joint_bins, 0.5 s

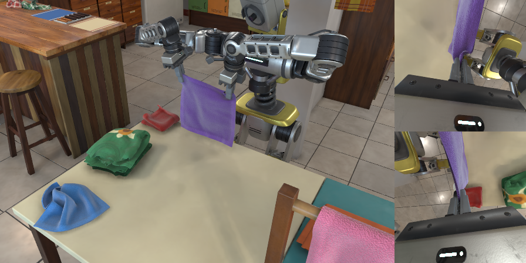R joints 92 63 -64 127 -58 108 -22, 283 -217 1091, -18 13 -98, 98 7 -17, 3. L joints 124 21 -99 117 -50 71 3, 269 -7 1080, -16 -15 -98, -98 -6 17, 4. Torso joints 413. Base. Camera 1223 538 1659, -67 -48 -56, -59 81 1

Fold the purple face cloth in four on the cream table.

112 127 120 125 105 118 116 1 115 127 116 125 111 120 120 0 128 128 128 128
